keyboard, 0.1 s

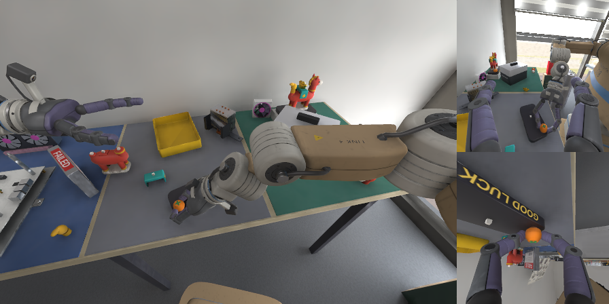R -125 419 227, -63 75 19, -28 0 -96, 21, tips 0 -18 145, 0 20 146. L -192 188 279, 99 7 11, 11 -12 -99, 126, tips 0 75 146, 0 -74 147. Base. Camera 452, 0 71 71, 100 0 0

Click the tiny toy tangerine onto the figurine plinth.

R> r3 x15 L> a1
